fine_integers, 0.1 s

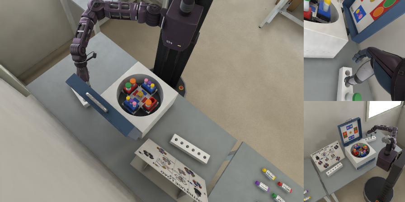R 499 -389 931, 0 1 -100, 87 49 0, 53, tips 12 6 105, 20 72 105, 5 72 105, -8 33 55, -18 33 50. Base. Camera 891 54 1932, -39 -5 -92, -35 93 10
49910,-38900,93108,-15790,-27097,-69,5345,1236,594,10463,1992,7211,10528,488,7188,10501,-823,3323,5507,-1787,3289,4969,0,0,0

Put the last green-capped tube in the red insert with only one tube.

50559,-44444,91032,-16409,-26799,-3,5399,1242,604,10465,1989,7230,10528,484,7196,10498,-826,3326,5440,-1771,3291,4956,1,-1,0
